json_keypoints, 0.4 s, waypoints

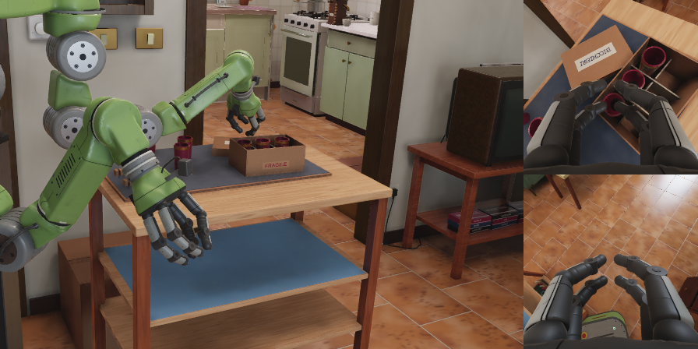R 513 -208 143, 62 -11 -78, -20 -98 -2, 10, tips 18 -13 147, 18 13 146, -18 13 146, -18 -13 146. L 379 645 131, -3 61 -79, 96 -19 -19, 10, tips 18 13 146, 18 -13 146, -18 -13 146, -18 13 146. Base. Camera 824 -1128 618, -20 92 -33, 97 23 6
{"right": {"points": [438.2, -195.2, 236.1, 515.5, -193.3, 143.1, 509.7, -222.4, 142.4], "thumb": [18.4, -13.2, 146.8], "index": [18.4, 12.6, 146.4], "middle": [-18.4, 13.1, 146.5], "ring": [-18.4, -13.1, 146.5]}, "left": {"points": [382.9, 572.1, 226.0, 393.9, 642.3, 128.2, 364.5, 648.2, 133.8], "thumb": [18.5, 13.1, 146.2], "index": [18.4, -13.4, 146.5], "middle": [-18.4, -13.0, 146.4], "ring": [-18.4, 13.3, 146.2]}, "base": [0.0, 0.0, 0.000]}

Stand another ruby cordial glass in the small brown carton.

{"right": {"points": [437.6, -195.3, 236.4, 514.9, -193.2, 143.5, 509.0, -222.6, 142.7], "thumb": [18.4, -13.2, 146.2], "index": [18.4, 12.9, 146.5], "middle": [-18.4, 13.0, 147.0], "ring": [-18.4, -13.0, 147.0]}, "left": {"points": [238.3, 577.0, 239.2, 248.4, 648.7, 142.3, 217.8, 647.2, 142.8], "thumb": [18.5, 13.4, 146.3], "index": [18.4, -12.9, 146.4], "middle": [-18.4, -13.4, 146.6], "ring": [-18.4, 13.5, 146.2]}, "base": [0.0, 0.1, 0.000]}
